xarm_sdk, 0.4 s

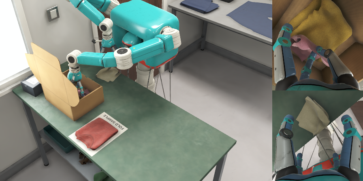R 225 -100 149, 0 1 -100, -100 -9 0, 126, tips 0 -73 123, 73 0 123, 0 73 123, -73 0 123. L 552 -24 93, 19 0 -98, 98 9 18, 0, tips 0 4 125, 75 0 122, 0 -9 126, -77 0 122. Base. Camera 1192 1290 1257, -50 -58 -64, -74 67 -3
right.set_servo_cartesian([225.4, -99.9, 149.2, -179.8, 0.4, -84.8])
right.set_gripper_position(850)
right.move_thumb(0.0, -72.7, 123.4)
right.move_index(72.7, 0.0, 122.9)
right.move_middle(0.0, 72.6, 122.9)
right.move_ring(-73.1, 0.0, 123.1)
left.set_servo_cartesian([552.1, -23.9, 92.6, 169.4, 1.2, 94.9])
left.set_gripper_position(0)
left.move_thumb(0.0, 3.5, 124.9)
left.move_index(75.1, 0.0, 121.8)
left.move_middle(0.0, -9.2, 126.1)
left.move_ring(-77.0, 0.0, 121.6)
base.move(0.0, 0.0, 0.0)

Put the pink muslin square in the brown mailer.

right.set_servo_cartesian([225.3, -99.9, 149.5, -179.8, 0.4, -84.8])
right.move_thumb(0.0, -72.6, 123.4)
right.move_index(72.4, 0.0, 122.7)
right.move_middle(0.0, 73.0, 122.4)
right.move_ring(-72.4, 0.0, 122.6)
left.set_servo_cartesian([582.7, -23.3, 78.0, 165.5, 1.4, 94.7])
left.set_gripper_position(2)
left.move_thumb(0.0, -32.2, 91.3)
left.move_index(75.6, 0.0, 122.0)
left.move_middle(0.0, 36.6, 74.3)
left.move_ring(-76.8, 0.0, 121.8)
base.move(0.2, 0.0, 0.0)
